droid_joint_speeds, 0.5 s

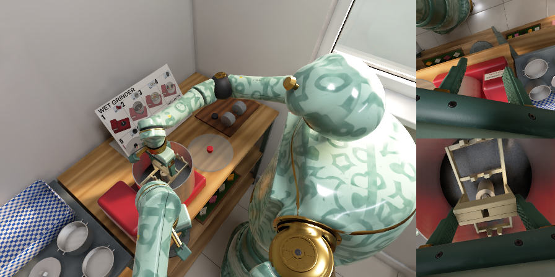R joints 81 7 -86 74 -136 108 -41, 487 -2 205, -1 -1 -100, 95 -30 -1, 86. L joints 70 58 -56 134 144 -139 78, 325 241 311, 0 1 -100, 75 66 1, 58. Torso joints 446. Base. Camera 165 385 968, 21 -58 -78, -94 -34 0

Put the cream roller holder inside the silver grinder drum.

[-0.09, -0.02, -0.03, -0.06, -0.02, -0.10, 0.02, 0.31, 0.00, 0.00, 0.00, 0.00, 0.00, 0.00, 0.00, 0.48, 0.000, 0.000, 0.000, 0.000]
